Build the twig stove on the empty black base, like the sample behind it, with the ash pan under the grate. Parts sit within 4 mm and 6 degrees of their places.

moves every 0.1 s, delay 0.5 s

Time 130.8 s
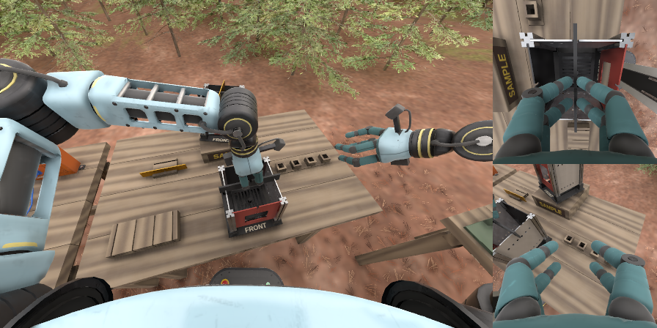C553 R571584333446564555571500570046t519469631i519531631m481531631r481470631e627542232 L502596316510599506524503403007t518511631i519488631m481488631r481512631e421533304

L435513525t500499500
L435515525499499501500
L435517526
L435518526
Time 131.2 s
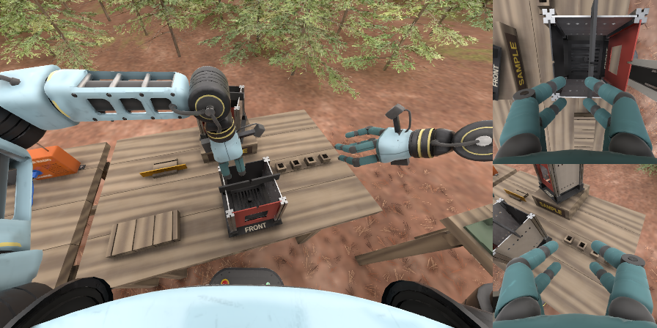C553 R571584333446564555571500570046t519469631i519531631m481531631r481470631e627542232 L489591322511599505524502403026t518522631i519479631m481479631r481521631e411532300

L435519526
L436520525500500501500
L436522524e484511482
L437524524e488510486
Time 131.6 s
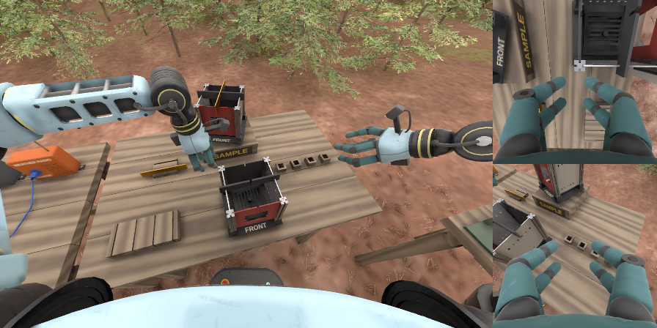C553 R571584333446564555571500570046t519469631i519531631m481531631r481470631e627542232 L469595330511599504524501403025t518521631i519479631m481479631r481521631e397537292

L439526524500500501500e491509489
L440530524e495509494
L443534523
L447541521
